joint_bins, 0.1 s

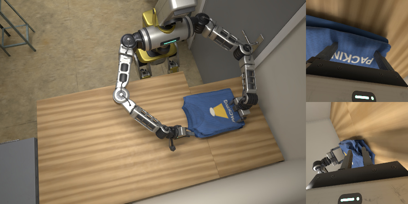R joints 78 31 -94 65 -42 39 21, 599 -49 81, 25 79 -56, -16 -53 -83, 28. L joints 81 37 -86 62 -96 85 107, 568 283 58, 1 0 -100, 99 -13 1, 110. Torso joints 374. Base. Camera 748 -375 1223, -34 16 -93, 36 93 3

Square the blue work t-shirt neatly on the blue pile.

131 128 126 128 127 129 132 75 128 128 128 128 128 128 128 255 128 128 128 128
